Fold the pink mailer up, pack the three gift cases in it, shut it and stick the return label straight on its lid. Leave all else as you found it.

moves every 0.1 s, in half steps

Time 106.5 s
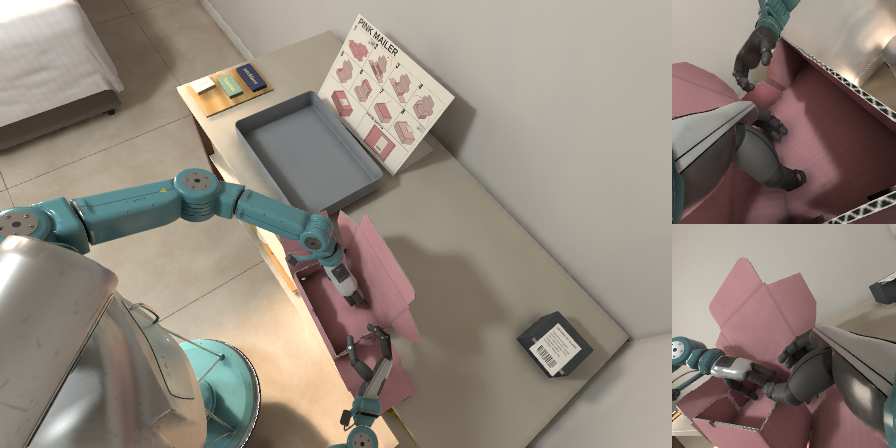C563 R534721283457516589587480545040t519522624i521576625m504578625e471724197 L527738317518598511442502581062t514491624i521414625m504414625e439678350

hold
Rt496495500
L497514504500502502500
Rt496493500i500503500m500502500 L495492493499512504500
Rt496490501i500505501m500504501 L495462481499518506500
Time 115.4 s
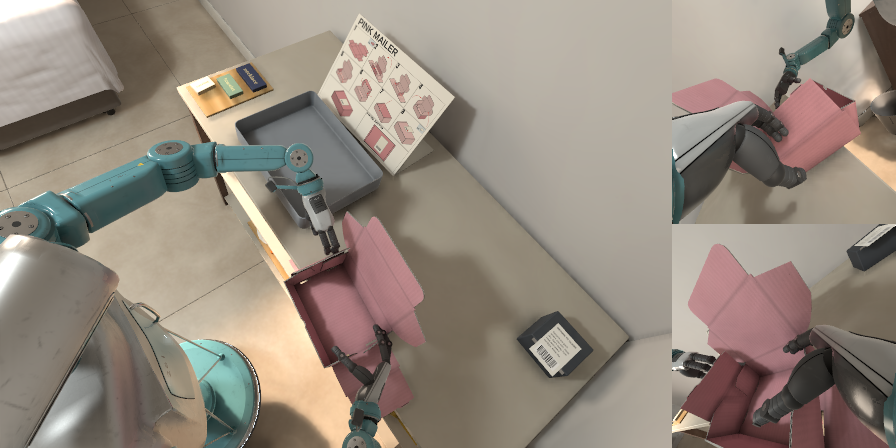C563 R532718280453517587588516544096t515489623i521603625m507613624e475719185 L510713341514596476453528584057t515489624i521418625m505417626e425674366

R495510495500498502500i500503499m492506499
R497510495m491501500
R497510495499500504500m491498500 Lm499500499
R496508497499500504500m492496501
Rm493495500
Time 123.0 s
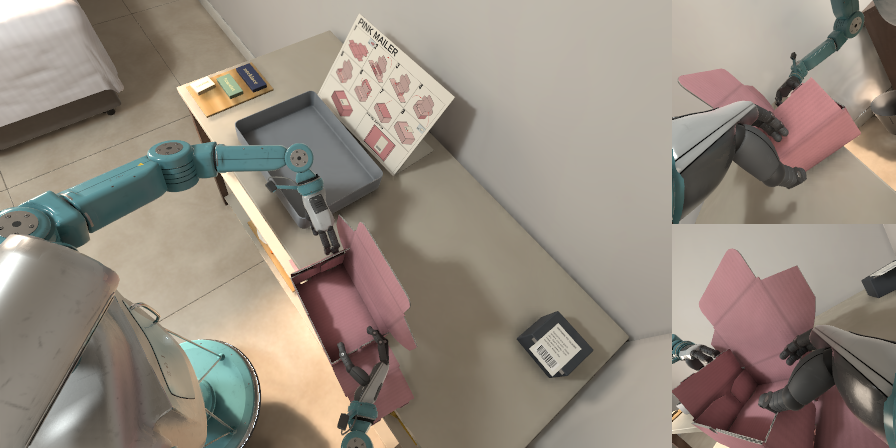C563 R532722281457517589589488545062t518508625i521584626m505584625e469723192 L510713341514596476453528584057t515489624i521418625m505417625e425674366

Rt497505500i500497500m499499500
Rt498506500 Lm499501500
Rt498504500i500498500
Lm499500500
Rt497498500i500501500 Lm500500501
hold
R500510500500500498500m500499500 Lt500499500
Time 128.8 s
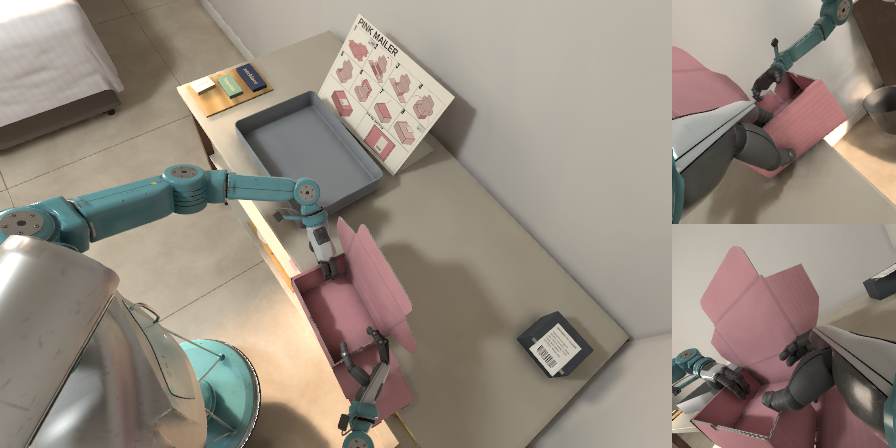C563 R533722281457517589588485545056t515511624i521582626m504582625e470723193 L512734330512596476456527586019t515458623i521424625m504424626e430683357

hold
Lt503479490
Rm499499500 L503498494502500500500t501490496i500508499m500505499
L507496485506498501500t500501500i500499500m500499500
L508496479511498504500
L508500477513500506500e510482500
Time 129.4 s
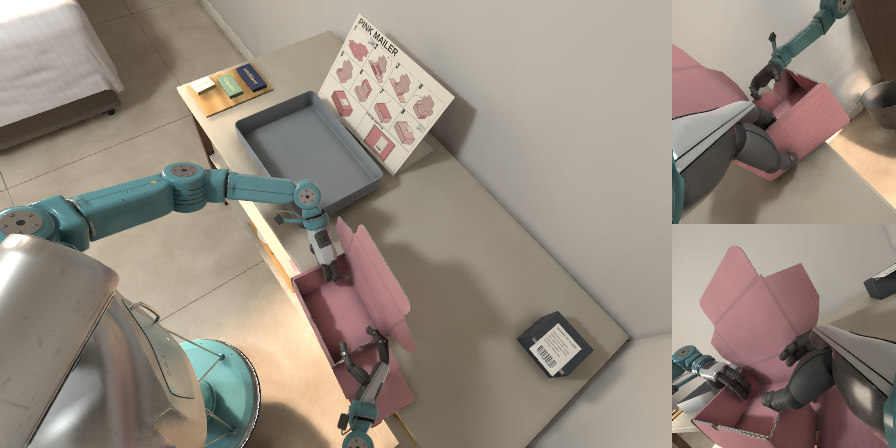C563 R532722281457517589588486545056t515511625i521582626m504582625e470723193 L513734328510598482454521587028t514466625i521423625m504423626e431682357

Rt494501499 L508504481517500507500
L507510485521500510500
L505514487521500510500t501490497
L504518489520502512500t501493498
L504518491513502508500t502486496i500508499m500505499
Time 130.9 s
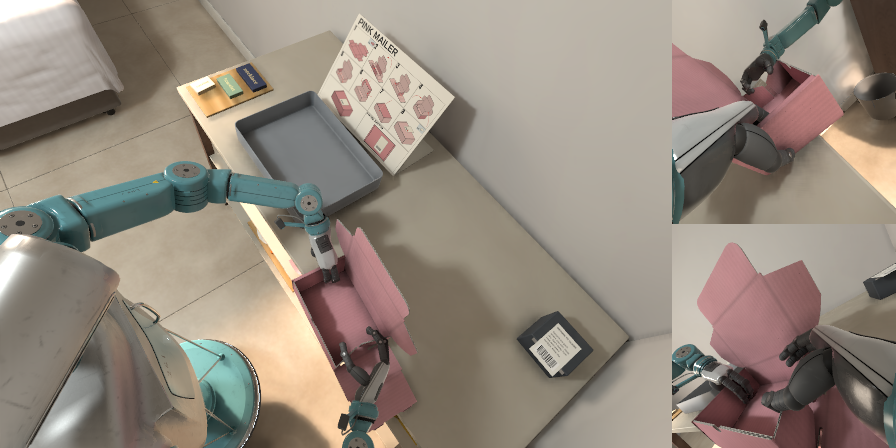C563 R533722281457517589588486545056t515511624i521582626m504582625e470723193 L513737329508599487454515588012t515457622i521431624m504430624e432681357

Rt493500499 L501500496491500496500
Rm500501500 L500500498492500497500
L500500500492502497500t503479491i499515496m500507498
L500500498494502497500
Rt494501500m498501500
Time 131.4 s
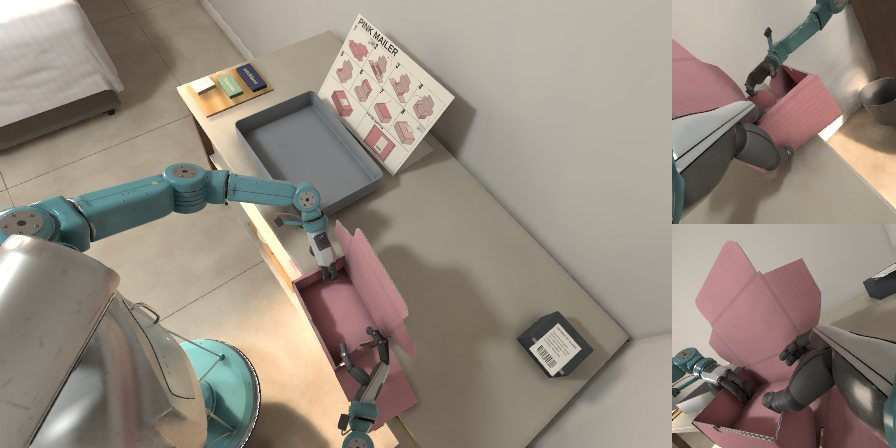C563 R533722281457517589588486545057t514511624i521582626m505582625e469723193 L513737329510598482455520587004t515454621i520435624m504434623e431683357

L501500496498500500500t504480491i500513496
Lm500504499
hold
hold
L503498494508502503500
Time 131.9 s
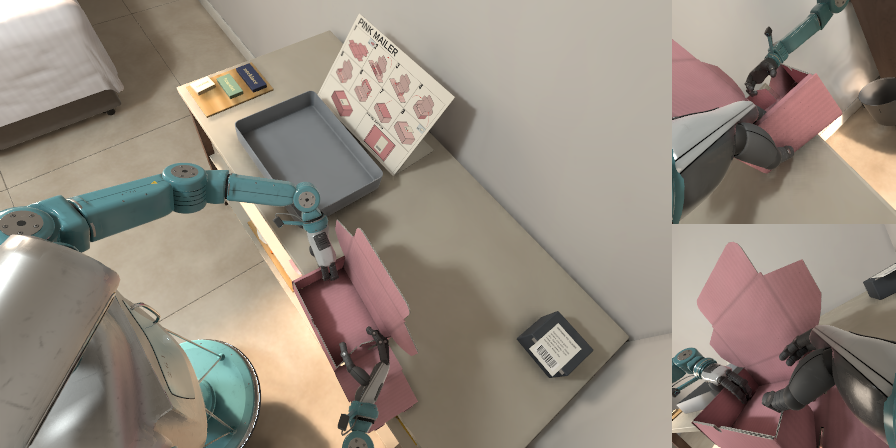C563 R533722281457517589588486545056t514511624i521582626m504583625e469723193 L512737329510598483454519587004t515453622i521435624m504434624e430683357

Rt495501500 L503498494517500509500t503481491
Rm498499501 L503500494520500512500t503482492
L501500494521500510500m500506498
Rt495501499 L501502494519500510500
L501506496515500509500
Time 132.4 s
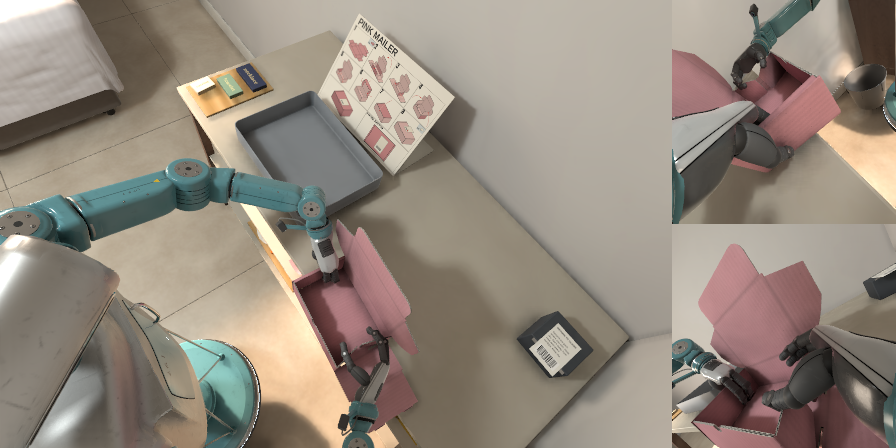C563 R533722281457517589588486545055t515512625i521582626m503583626e470723193 L512737329501600500453500588004t515454622i521435624m504435623e434678357

Rt495500499m499498500 L500508498509500506500t503480491i499514496
Rm500498499 L500512500506500503500e507492495
L500514500504500503500
Rt494498499 L500518500
L500522500
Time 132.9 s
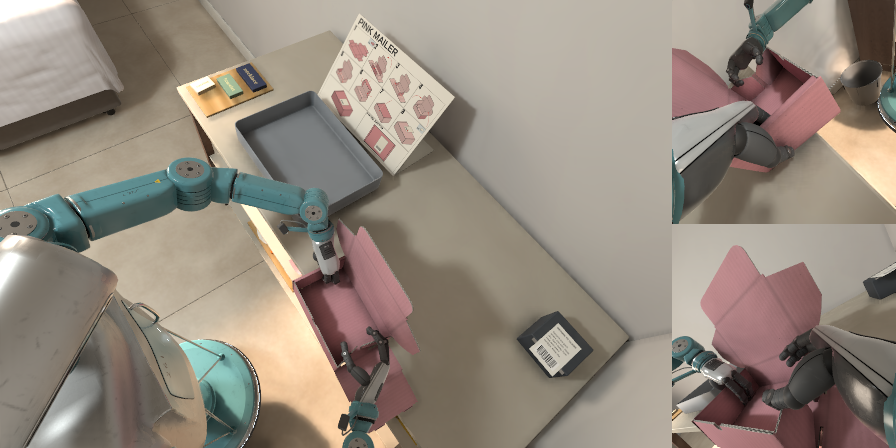C563 R533722281457517589588486545053t516514624i521582626m504582625e470723193 L513737329499600504452496588004t515454623i520436624m504435623e436676355

Rt494497499m500499500 L500524500
Lt504477488i500512496
Rt493495500 L498524502
hold
Rt493494500
Rt493495499
Rm501500500
hold
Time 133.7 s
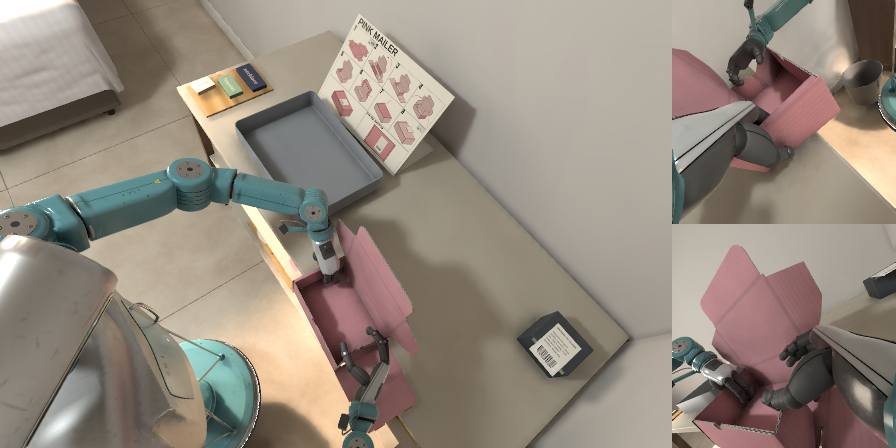C563 R533722281457517589588486545054t516512624i521582626m504581625e470723193 L513737329499600503453497588004t515454623i521436624m504435623e436676356

R500500500t492495499
R500478500m500501500
R500460502 L498524500
R502454502501500496500t501499500
R497462504495496493500t505502501
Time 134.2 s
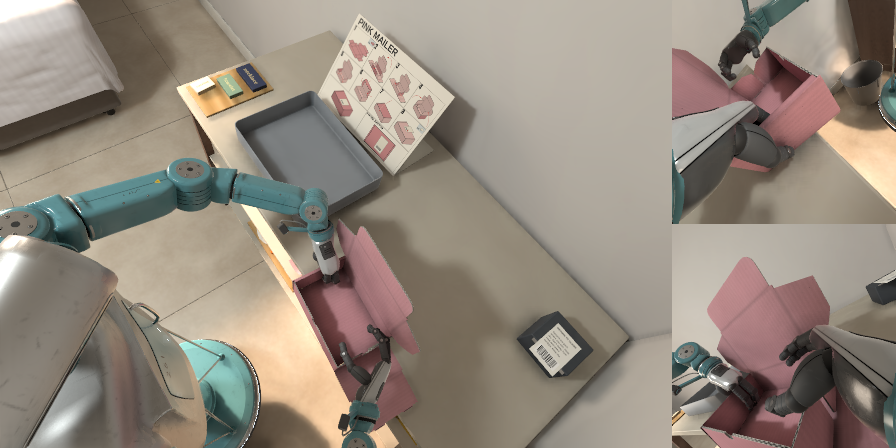C563 R532715281457518589588485545059t509508624i521582626m505582625e471722191 L513737329499600503452497588004t515454623i521436624m504435623e435676356

R493472507488490486500t506503501
R486482510483486481500
R484490511482484478500
R481494513480482476500t501501500
R479496512478482476500
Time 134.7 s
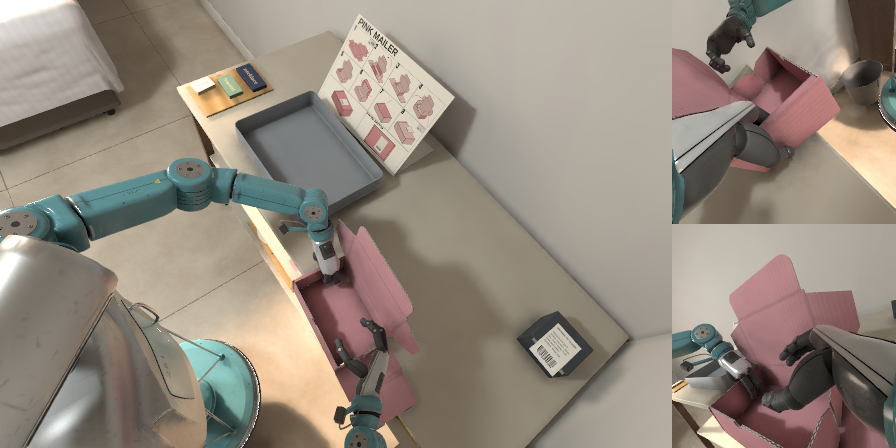C563 R528711283452538579578478558056t514511625i521582626m504582625e479718187 L513737329499600504452497588004t515454623i521436624m504435623e435676356

R479496514478482476500
R479496512478482476500
R479496514478484474500
R477496516481486472500
R474498520481488472500
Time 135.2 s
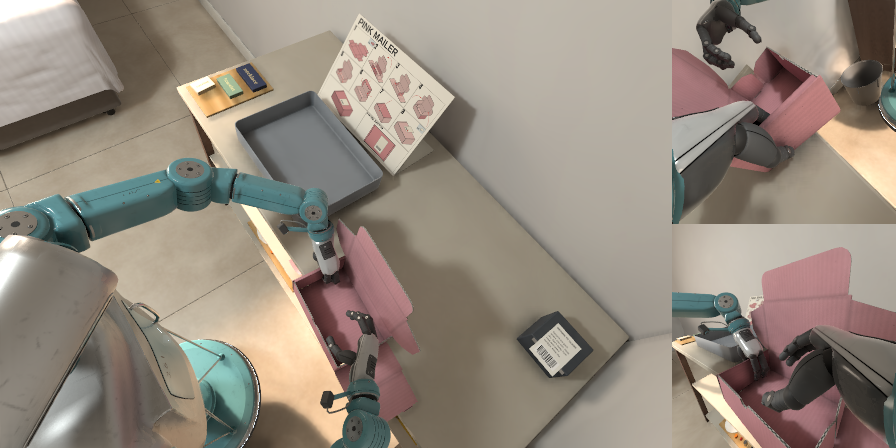C563 R521710286453563562563474573056t515511624i521582626m504582625e488713185 L513737329499600504452496588004t515454623i521436624m504435623e435676356

R469500525483490470500
R466502528485492469500
R464504530488494467500
R464504532490496466500
R463504534490496464500
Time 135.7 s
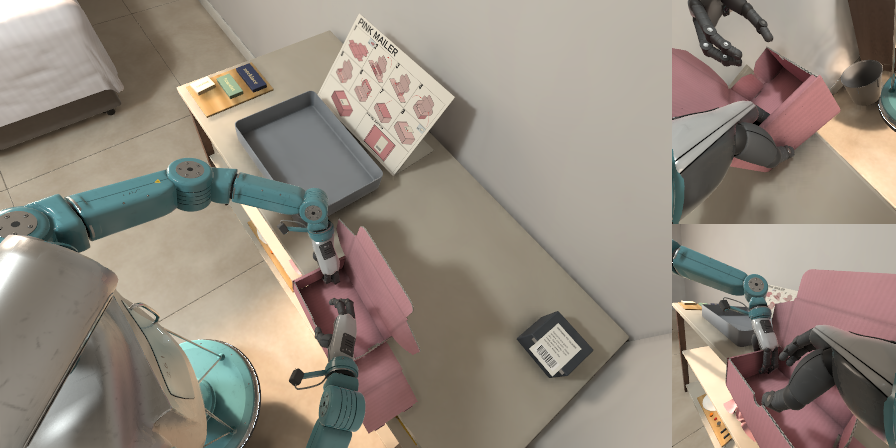C563 R513711291469581550550469581056t515511624i521582626m504582625e491713189 L513737329499600504452496588004t515454623i521436624m504435623e435676356

R463504534490496464500
R461504534490496464500
R461504534490496464500
R461506536488496465500
R463506536488498465500
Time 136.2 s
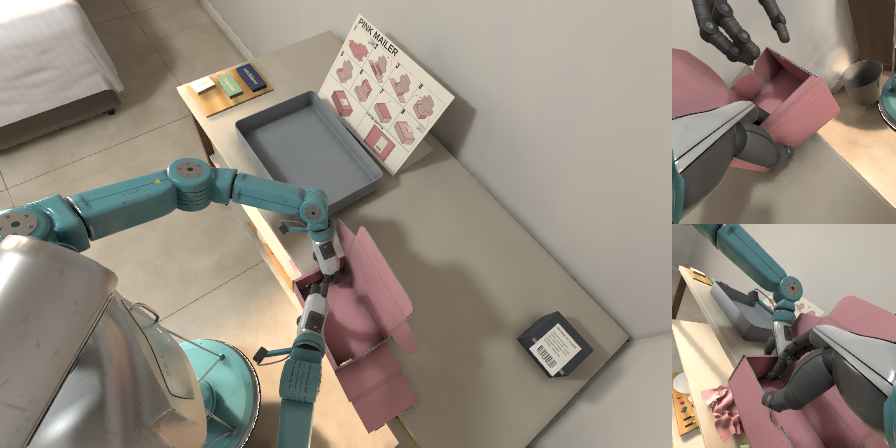C563 R503713301499591541534462586056t515511624i521582626m504582625e490717199 L513737329499600504452496588004t515454623i521436624m504435623e435676356

R463506534490498464500
R470516529491496470500
R484534521493498480500
R495536513498498489500
R499520506
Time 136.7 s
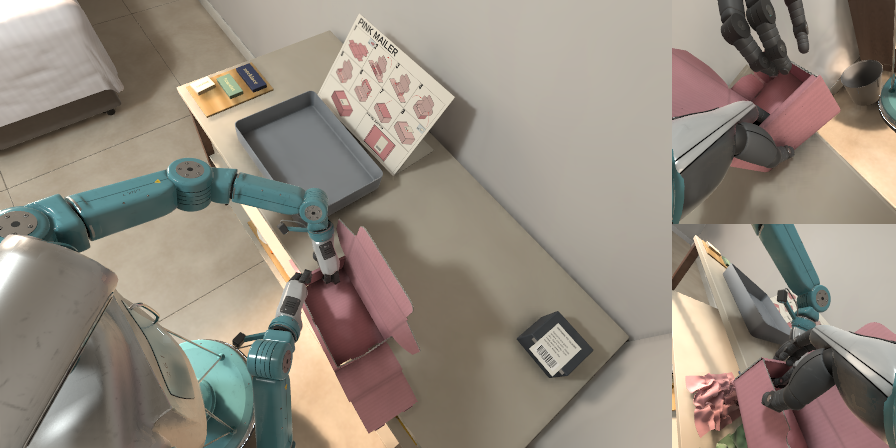C563 R497718307519592535524461589056t515511624i521582626m504582625e486720206 L513737329499600503452497588004t515454623i521436624m504435623e435676356

hold
hold
hold
R504502501
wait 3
R509508506498502500500
R514516511
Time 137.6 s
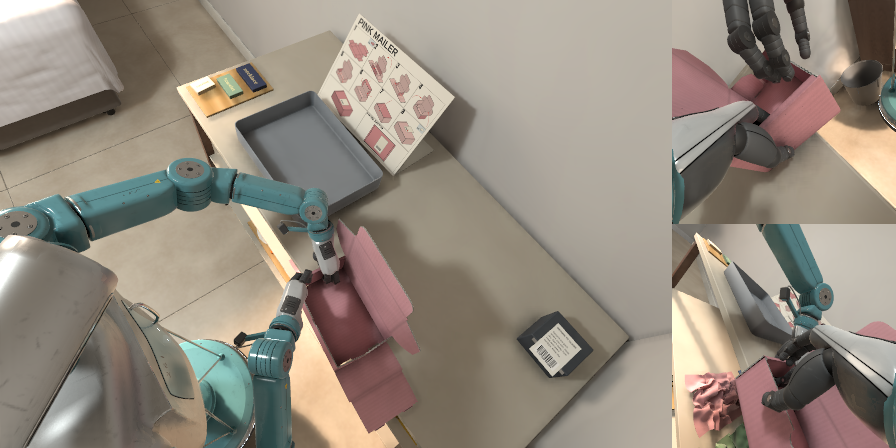C563 R498720308520592535524461589056t515511624i521582626m504582625e486720206 L513737329499600504452496588004t515454623i521436624m504435623e435676356

R514520511
R511520506
R508520503
R506518503
R506522503
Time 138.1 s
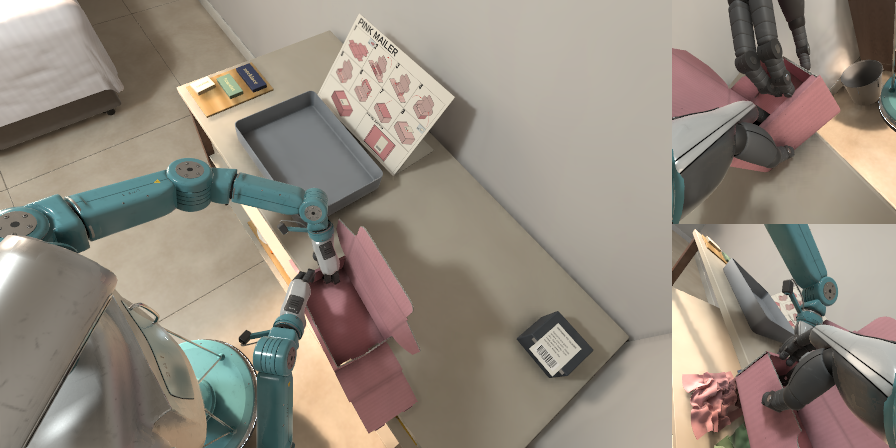C563 R499723309520591536524460589057t515511624i521584625m504582625e485720205 L513737329499600504452496588004t515454623i521436624m504435623e436676355

R506524501
R506524501i500497500
Ri500496500
Ri500495500
Ri501494500
hold
Ri501493500
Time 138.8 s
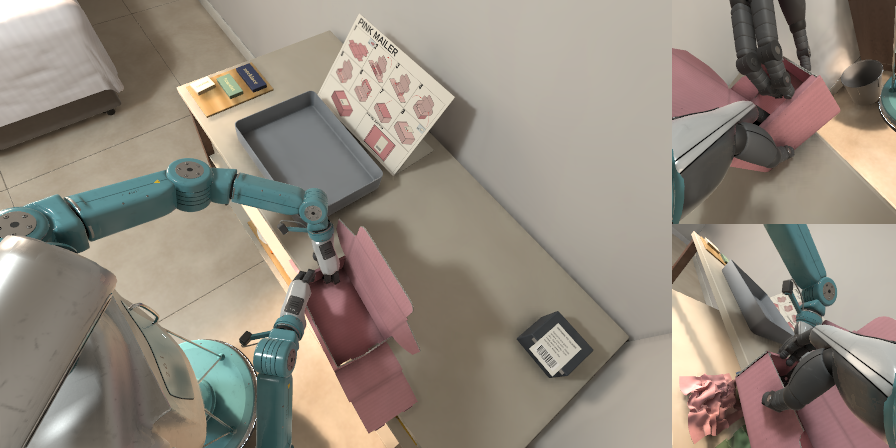C563 R500723309521590538523458588057t515511624i521585625m504582625e485720204 L513737329499600504452496588004t515454623i521436624m504435623e436676355

hold
R502514498i500492501 L500522500t504476488i500513496
R499498496i500491501 L500516500
R497478495 L500512500500500500500
R495456493i500490500 L500508500
R502448478498498502500t500493500i500506500m500507500 L500504502t503475487i499514496
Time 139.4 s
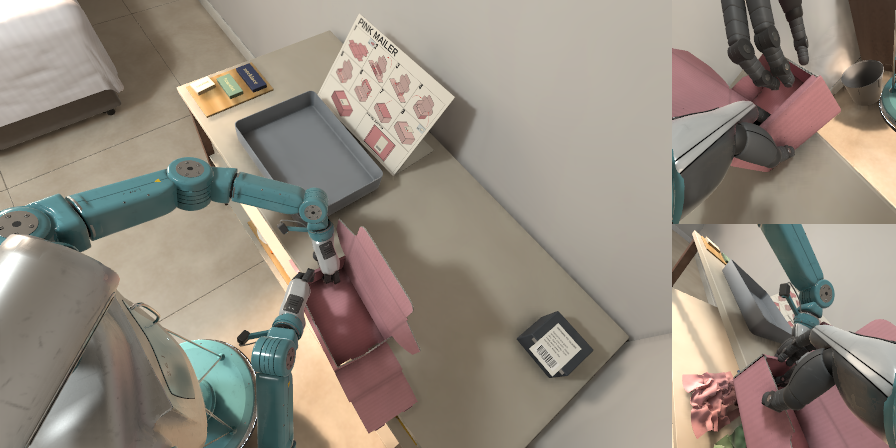C563 R499718308520591535524461589053t515511624i521577626m504582625e487720207 L513737329500600503452497588004t515454623i522436624m504435623e435676356

R517458454502496502500t500488500i500517500m500512500 L497502506500498500500
R531476430504494503500t500483500i499520500m500517500 L491502515
R540486414505494505500t501483499i499518499m500518500 L481502525500496500500
R543492408505492505500t501487498i500511499 L473502534500494500500t504477488i499516495m500507498
R546494407507492505500i500508499 L468504541500494500500
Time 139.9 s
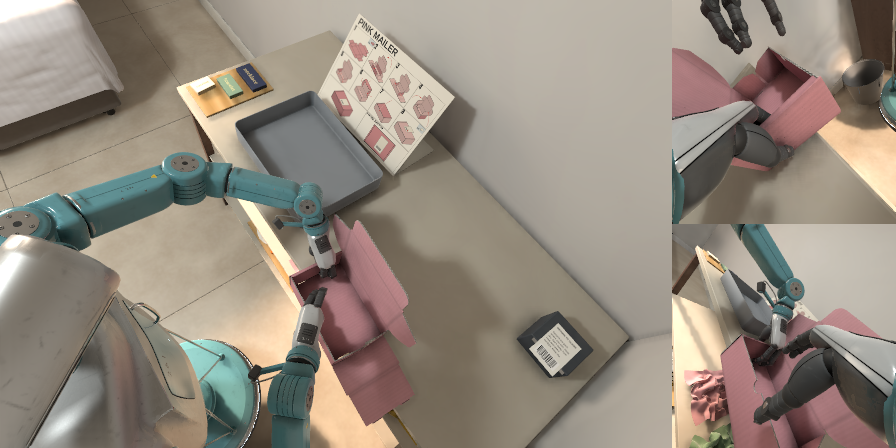C563 R507711290515591539521458589096t515491624i521600625m504604625e493710185 L509737333500600503450497586004t515453622i521435624m504434624e431676360

R548498413507488505500t500497499i500505499 L468504543500494500500
R555504425511482508500i500503499 L468504541500492500500
R559510436512480510500e525368409 L471504537
R557512445512484510500e521386439 L476504532502496500500
R551514453511490508500e504440468 L479504527502496500500e478494518
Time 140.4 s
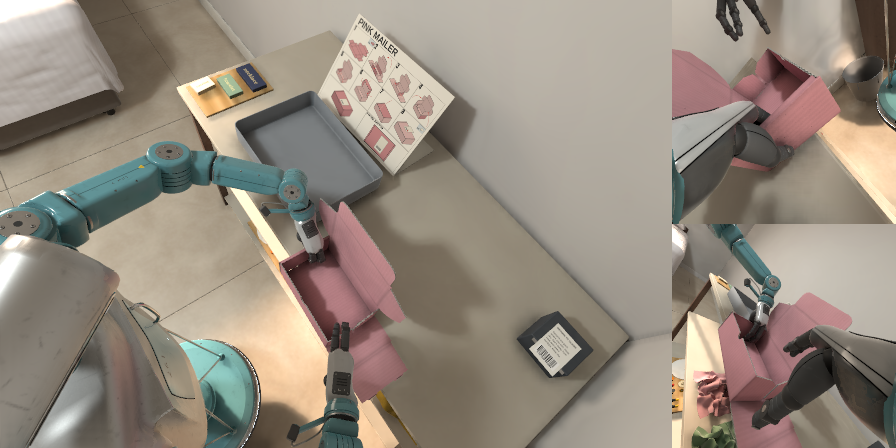C563 R519712273504588548511452587096t515488623i521603625m504606625e498681158 L502737342500600503446498584004t515453622i521435624m504434624e421677368

R547516456509492506500e478504486 L481506527500494502500e481494517
R546528448507494505500e456550494 L481506525500496502500
R550542436507494505500e449564501 L482506523500496500500t503480490i499513496
R552552430505496505500 L487506516t501491496i500506498m500503499
R550558430506498503500 L497504506t500501500i500499500m500499500
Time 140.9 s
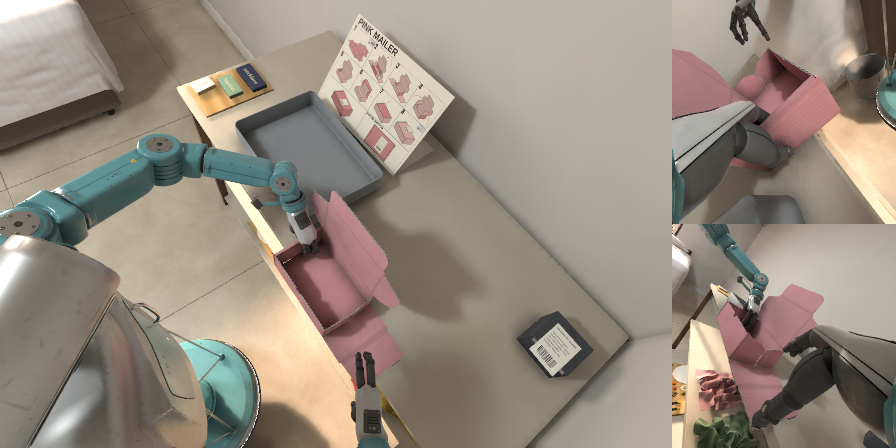C563 R532719258496584555509446584096t515488623i521602625m504606625e488690157 L498737348500600503442498581004t515453622i521435624m504434624e416676371

R547562431506498503500 L502504498498500502500t500501500
R545564435506496501500 L503502496t500502500i500498500m500498500
R531570445509494498500 L503502494496502499500t500502500i500498500m500498500
R514576456513490494500 L503498494t500503500i500496500m500496500
R498584467518486489500e498544544 L503482494498500500500m500497500
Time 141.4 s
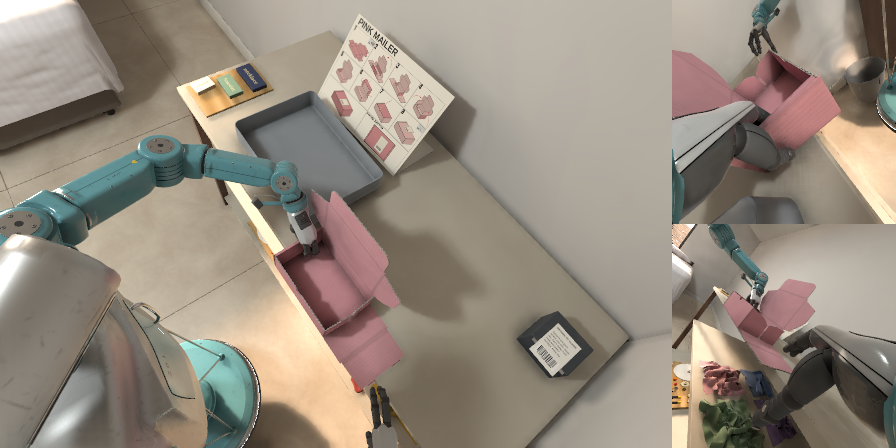C563 R542736241494579561507439579096t515488623i521602625m504606625e484702164 L498737348500600500442500582010t515457623i521432624m504432624e417677371

R488588477519484487500e505540552 L503460496498498500500i500499500m500499500
R488586490514488490500e509534552 L500442498498496500500i500502500m500502500
R492578499507494493500e513526549 L500430500i500504500m500504500
R496552501 L500426498500496500500i500505500m500505500
L500426498i500504500m500504500
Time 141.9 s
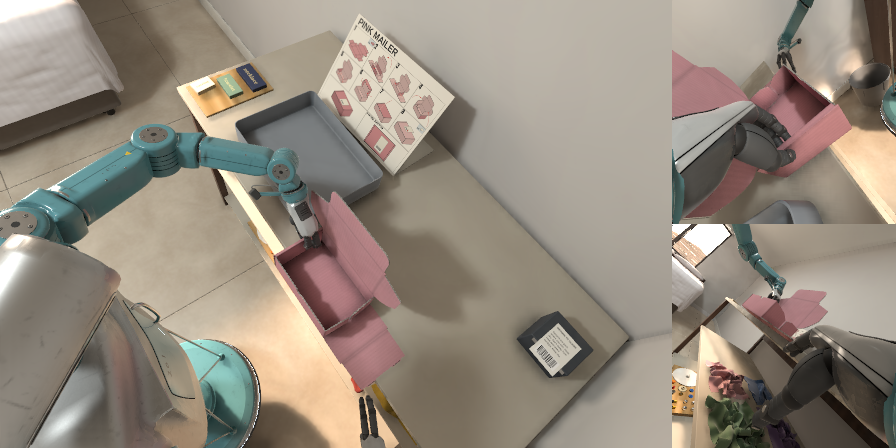C563 R540757238494570571494429570096t515488623i521603625m504606625e486710176 L498722347501600500440501580012t515459623i521433625m504433624e415670374

R500504500 L500450500500498500500t500515501i500496501m500496501
L500480500t500523501i500488501m500488501
Lt500528501i500482501m500483501
Lt500522500i500484500m500484500
Lm500490500
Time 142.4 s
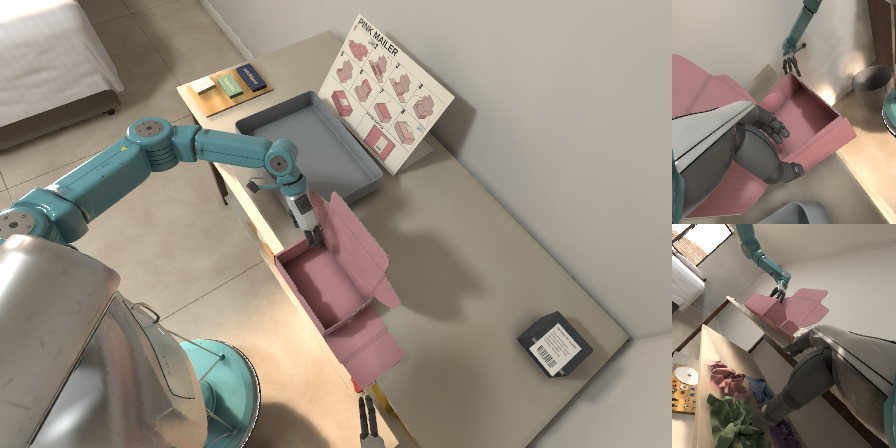C563 R540758238494571570494430571096t515488623i521603625m504606625e486710176 L498715347501600500440501580052t515486624i521419626m504419625e415667375

Lt501507500
hold
hold
hold
L502500498
L516500470505502493500
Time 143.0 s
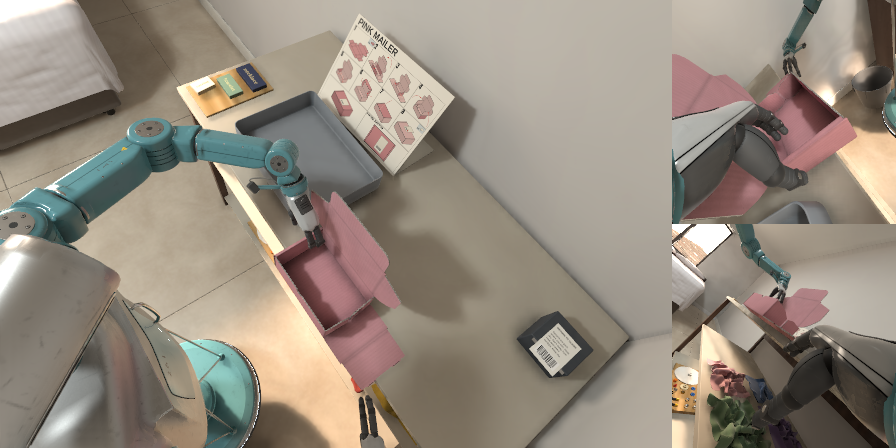C563 R540758238494571570494430571096t515488623i521603625m504606625e486710176 L499715347501600500440501580064t515493624i521414625m504414625e415667374

L532500437511504486500
L535512429511504484500e525500486
L529528442508504487500
L519550465506502491500
L510570481
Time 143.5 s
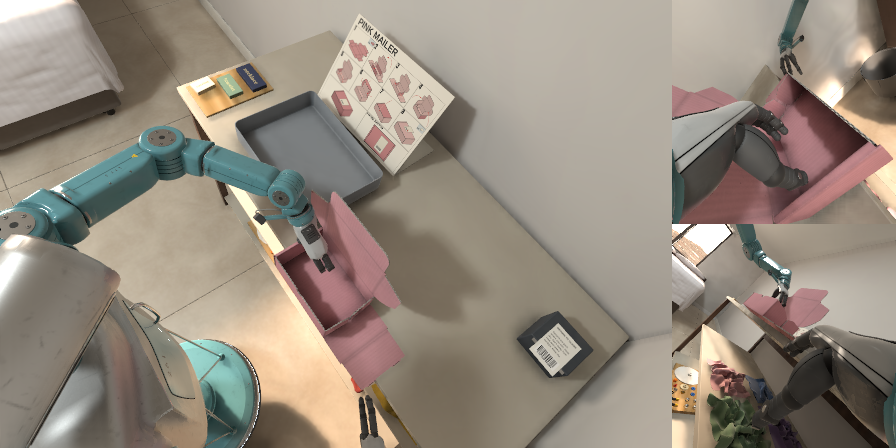C563 R540758238494571570494430571096t515488623i521603625m504606625e486710176 L506723333512599508442501581064t515493624i521414625m504414625e421669371

L505582493
L505580495
L503556496
hold
hold
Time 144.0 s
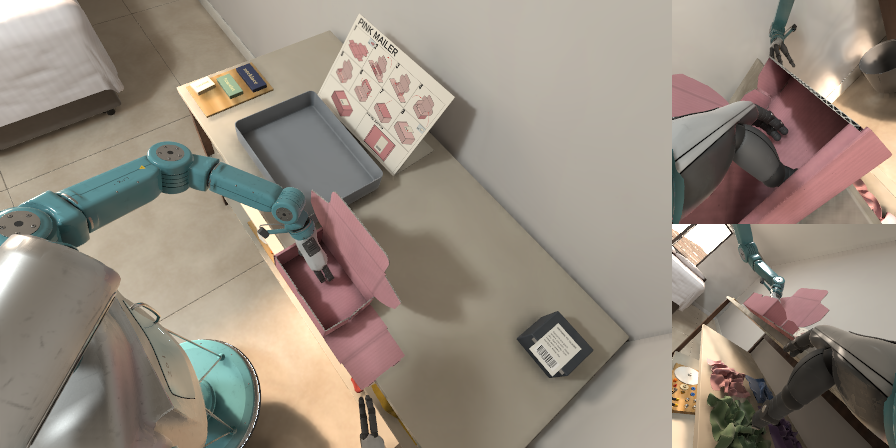C563 R540758238494571570494430571096t515488623i521604625m504606625e486710176 L507736332512599508442501582064t515493624i521414625m504414625e422678367

hold
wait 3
R498500498
hold
R498498500
hold
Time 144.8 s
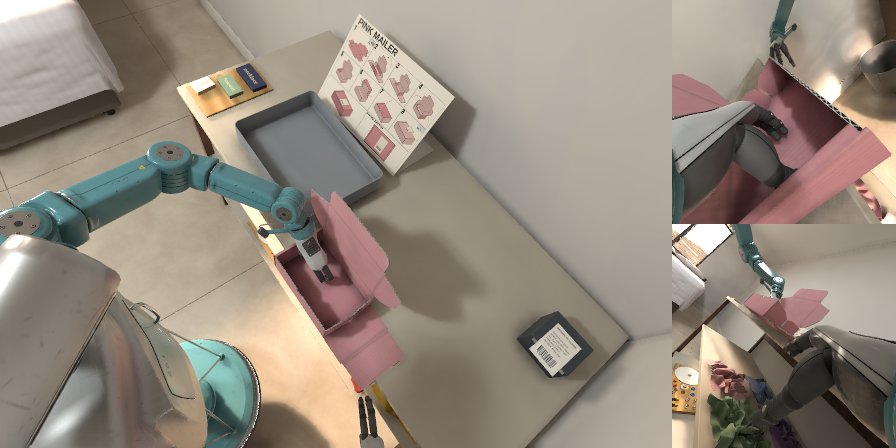C563 R540757238494571570494430571096t515488623i521604625m504606625e486710176 L507736332512599508442501581064t515493624i521414625m504414625e422677367

hold
L500502500
hold
hold
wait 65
L508502487500502502500
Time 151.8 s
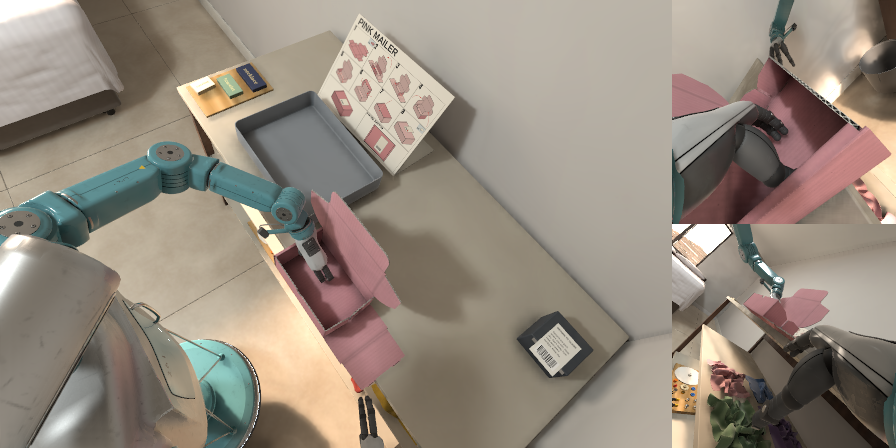C563 R540757238494571570494430571096t515488623i521604625m504606625e486710176 L507737332512599508442501582064t515493624i521414625m504414625e422678367

R499502504 L517508475502502502500
R500502522502500500500 L515516476
R498500542502498500500 L508524489
R498488544 L500524498i500497500
R502472535498496502500
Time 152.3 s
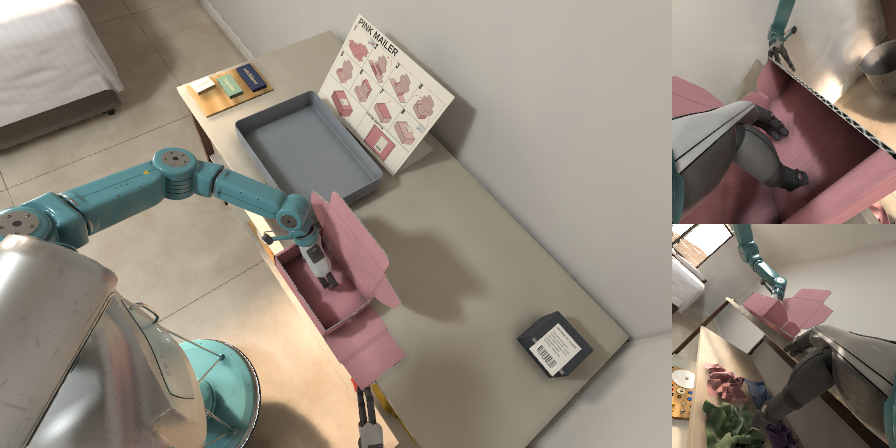C563 R539756244494571570493429570096t515488623i521604625m504606625e486711178 L510738328512599507443501582062t515493624i521418625m504414625e425679364

R502454521496494501500 Li500494501
R504440513496492499500m500501500 Lt500499500i500492501
R504436511492488499500 Li500491501
R507436516490486498500t500507502i500498501m500497500e530468479 Li500490500
R508440522488484498500i500495501m500495500 Lt500499500i500490500
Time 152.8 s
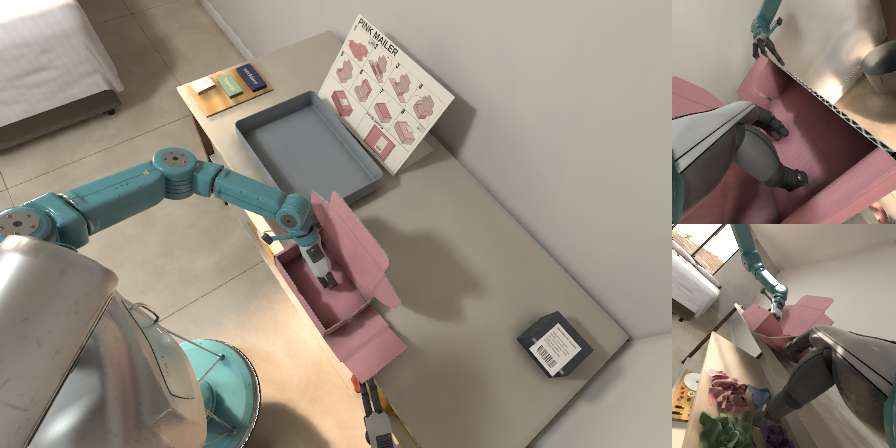C563 R539740249487576564485435574096t515490624i521603625m505604625e489706173 L510738328512599507443502582062t515493624i521418625m504414625e425679364

R505444525488484498500t500506501 Li500489500
R507448530486486497500t500504501i501500500m499500500 Lt500499500i501488500
R508450532487486495500t500508501i500498501m500499500 Li501487500
R508452532487486495500t500499500i500500499
R507456530488486498500 Li501486499
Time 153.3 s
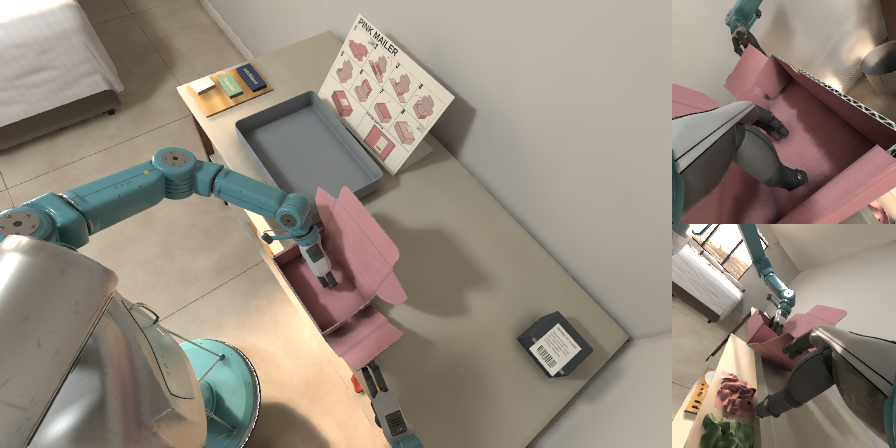C563 R540727256482584552473445579087t515497625i521598627m504599626e499699174 L510738328513599507443502582062t515492624i521417626m504414625e425679364

R505472519492492499500t500496499i500501499
Ri500502499 Li501486499
Ri500503498m499500499
Ri500503498 Lt500498501i500496500
Ri500504498 Li500498500
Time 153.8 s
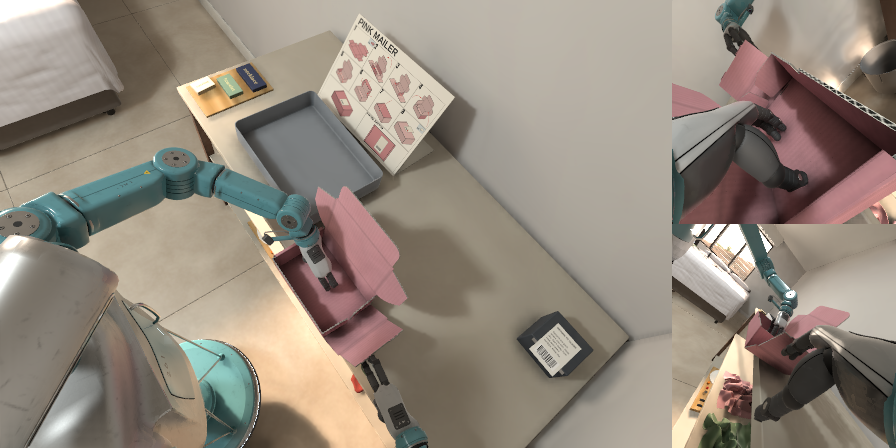C563 R541725258482585550471447580087t515494624i521595627m504598625e502697176 L510738328512599508443500582069t515494624i521406625m504414625e425679364

Ri500504498m500502500 Li500501500
Ri500504498 Lt500495500i500502500m500501500
Lt501490500i500506501m500502500
Rm500502500 Lt501484499i500511501m500504500
Ri501505498 Lt501482499i500512501m500504500
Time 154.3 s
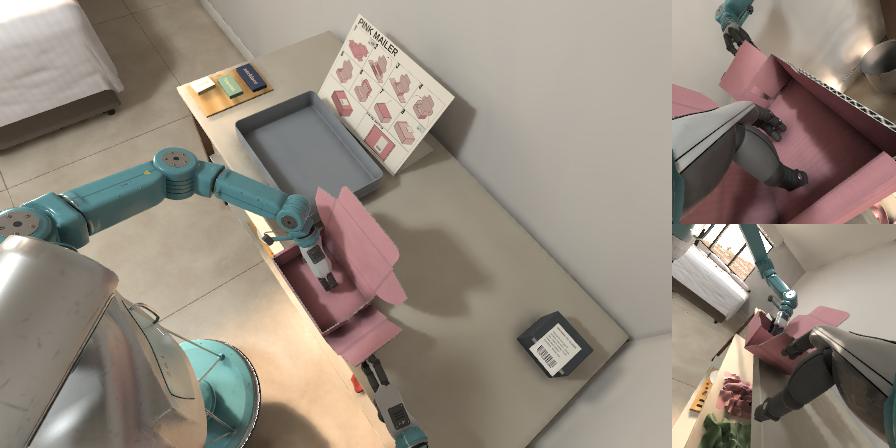C563 R541725258482585550471447580088t515494624i521595627m504599625e502697176 L510738327512599508443500582065t515492624i521407625m504417625e425678364

Lt501484499
R504502503 Lt501491500m500501500
R503502505i500504498 Lt501498500m500498500
Ri500504498 Lt501501500i500508500
Ri500504498 Lt501503500i500506500m500497500
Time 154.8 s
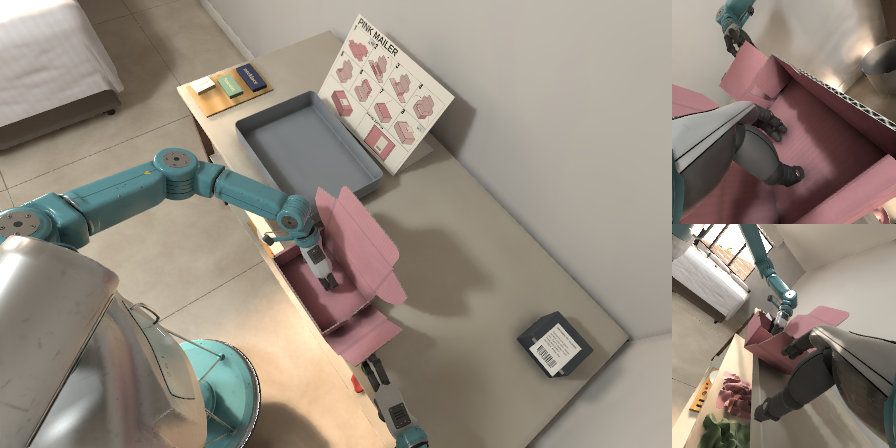C563 R541725258482585550471447580088t515494624i521595627m504599625e502697176 L510738327512599508443501582058t514486624i521410625m504417625e426679364

Ri500504498 Lt501503500i500505500
Ri500504498 Lt501503500
R501492514496496499500t500505500i500504498m500495500 Lt501504500i500503500m500499500
R501476537489490496500i500498498
R502464555483484493500t500505500m500495500 Lt502504501
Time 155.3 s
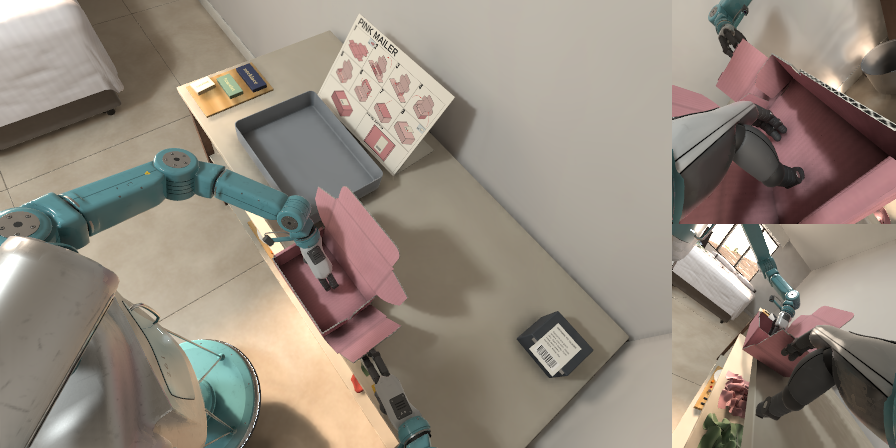C563 R541722262481588545466452581080t516499624i521594627m504594625e505696179 L510738327512599508443501582059t514487624i521411625m504415625e426679364

R501460563481484490500t500504501i500505499m500499500 Lt502505501m500499500
R501462561481484490500t500513501i500500501m500495500
R500466557483486491500t501525499i500489501m500491499
R500474555485488493500t501533496i500478501m500488499 Li500502501
R498482555487490494500t501527495i500482499m500491499
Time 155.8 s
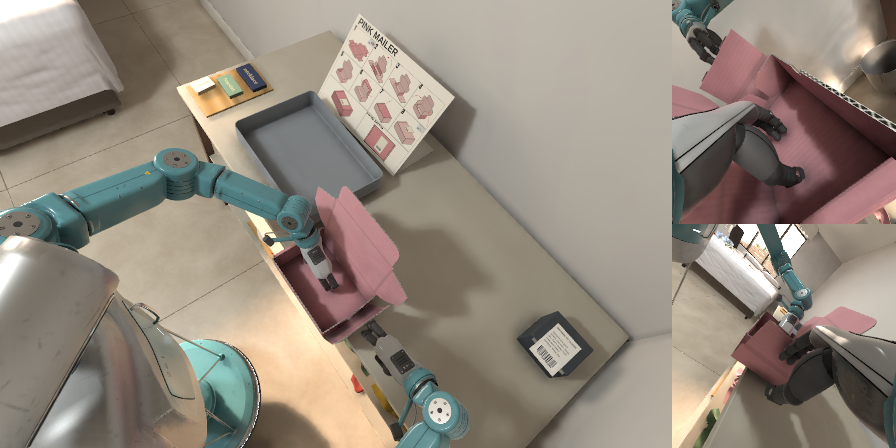C563 R541713277483594528452467581040t516527623i521581628m504583624e516691194 L510738327512599508443501582059t514487624i521411625m504414625e426679364

R498490553491492494500t501515496i500488497m500489499
R497494548493494495500t499480502i500505498m500502501
R494498546494496497500
R490500545496498497500m500508502
R488504543t499494500i501500500m500501501
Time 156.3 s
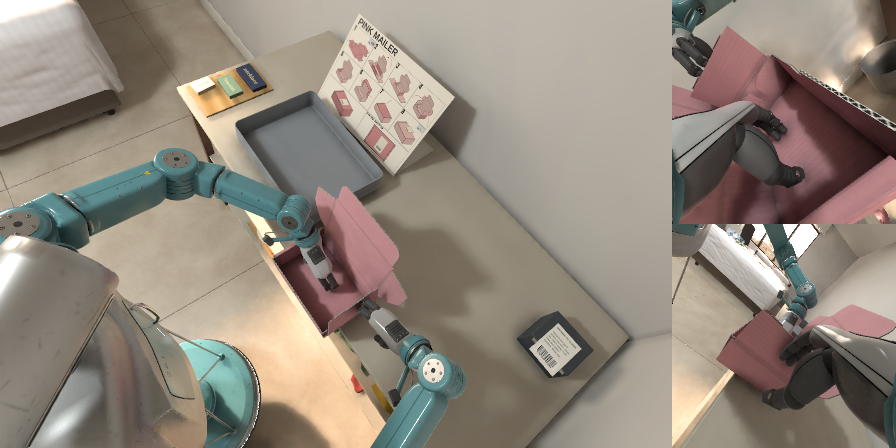C563 R539712288486596522447473581055t515512624i521583626m504583626e519690206 L510738327512599508443501582059t514487624i521411625m504414625e426679364

R485506540500500500500t500499500i500499500m500501501
R479512535504500503500
R477514528505500505500
R477518526509500506500m500502500
R479524527511500506500e489518502
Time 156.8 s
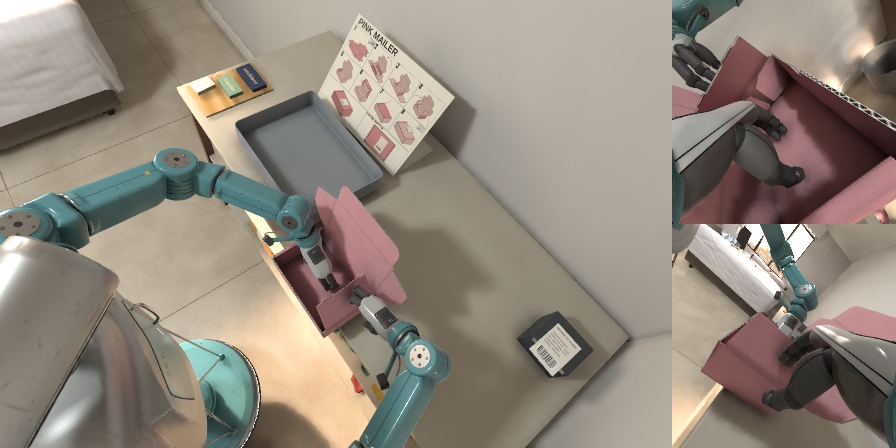C563 R533715296483595527448468579052t515512624i521578625m504581626e518693210 L510738327512599508443501582059t514487624i521411625m504414625e426679364

R482532523513500508500t500501500i501501500m500500499
R489538516514500511500
R494538513511500508500t500505500i500497500m500495500
R496536511502500500500i500497500
R498532512489500492500t500505500
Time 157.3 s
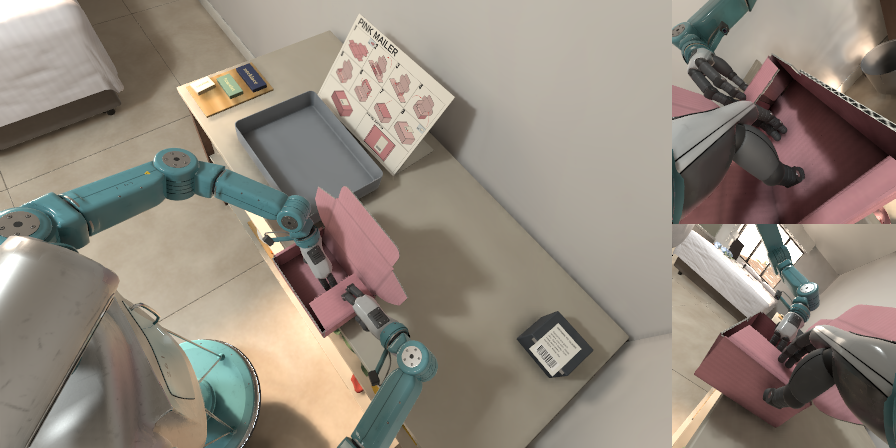C563 R530722300478591535450459576047t515516624i521577625m504578625e514698211 L510738327513599508443501582059t514487624i521411625m504414625e426679364

R500528512476500485500t500506500i500496500m500499500
R500526512469500482500t500506499i500496499m500499499
R500528512467500480500
R500530510469500480500i500498500m500499500
R499532506473500483500t500503499i500497500m500498500
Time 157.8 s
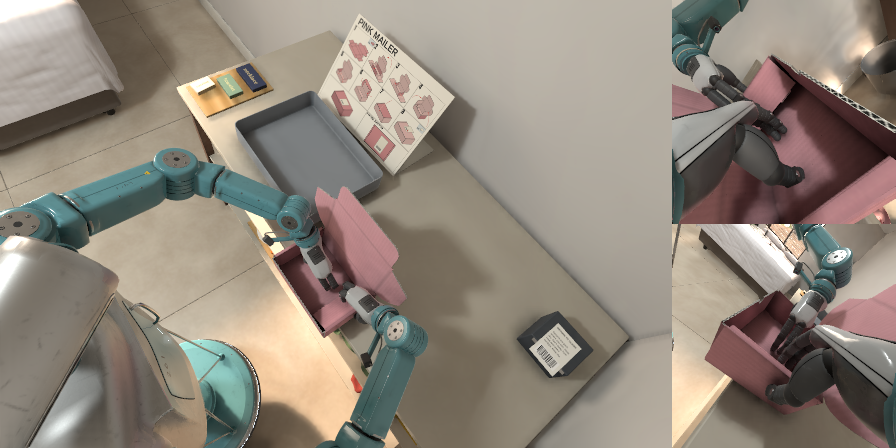C563 R530728302492599512446486583038t516522624i521573624m504576624e517694217 L510738327513599508443501582059t514487624i521411625m504414625e426679364

R499534504478500486500
R502536500485500491500t500504500i500496500m500498500
R503532496492498497500t500504500m500498500
R503522494496496497500t500505500i500496500m500498500
R505514497498496498500t500507499i500495499m500497500
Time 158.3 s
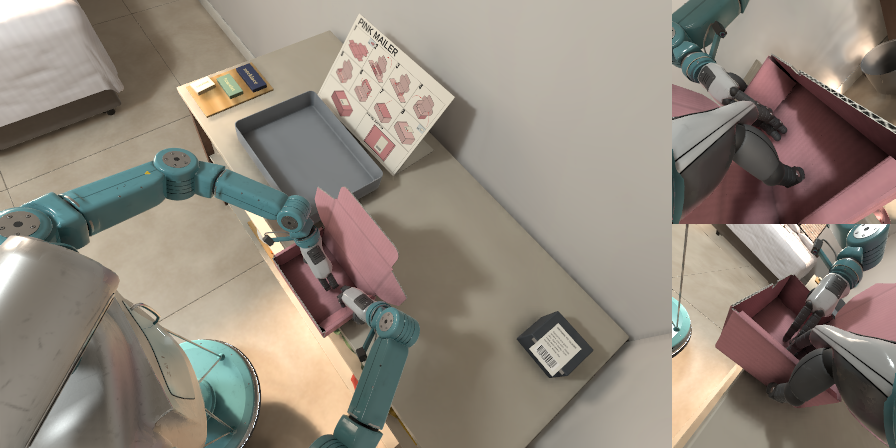C563 R531736301500600501444499583031t515525624i521570625m504573624e516694220 L510738327512599508443501582059t514487624i521411625m504414625e426679364

R505510497498496500500t500507499i500494499m500497500
R503508496t500507499i500494499m500496500
R502508498498498500500t501507498i500494499m500496499
R502508498500500500500t501508498i500494499m500496499
R505506497502500502500t501509498i500492498m500497499
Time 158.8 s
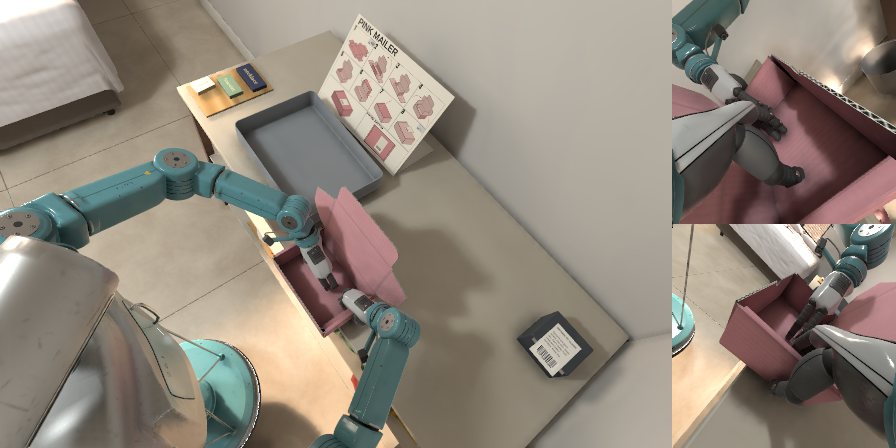C563 R531737300500600500443500582022t516530623i521566624m504568624e516694220 L510738327513599508443501582059t514487624i521411625m504414625e426679364

R505506495506500503500t501509498i500491498m500497500
R505506495506500503500t501510498i499490498
R505506495505500505500t501511497i499489497m500496499
R505506495507500505500t501512497i499487497m500495499
R507506493507500505500t501513496i500486496m500494498
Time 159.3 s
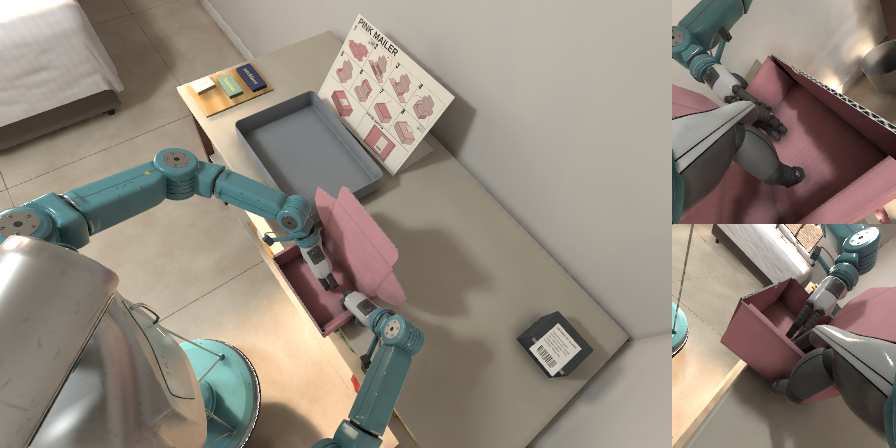C563 R532737300496600506443493582019t515532623i521566625m504567624e516695218 L510738327512599508443501582059t514487624i521411625m504414625e426679364

R507504493507500507500i500486496m500494498
R507504495509500508500t502513496i500485496m500494498
R505504495509500506500t502513496i499485495m500494498
R505502495507500505500t502514496i499486495m500494498
R505502495507500505500t502514496i499485495m500494499
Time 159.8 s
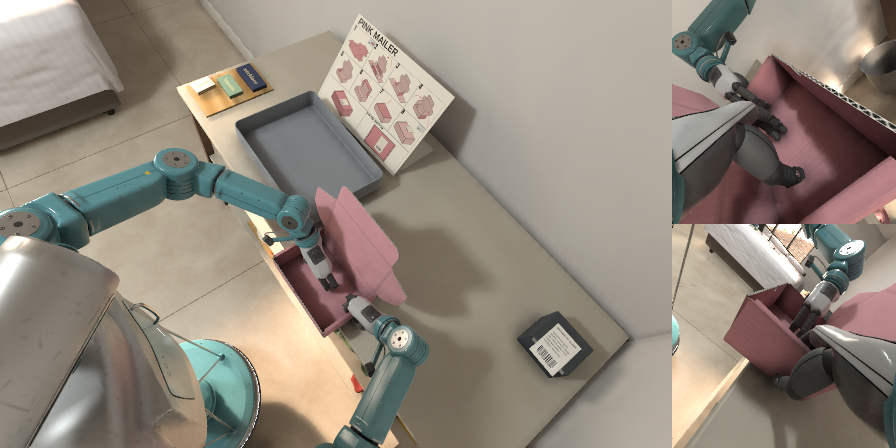C563 R532737298491599513443484581005t516539621i521558623m504560622e515696216 L510738327512599508443501582059t514487624i521411625m504414625e426679364

R505502497507500505500t502513496
R505500497505500505500t502514495i499486495m500496499
R505502497504500503500t502515494i499483494m500494498
Rt502516493i499481492m500492497
Rt503517493i500480492m500491497
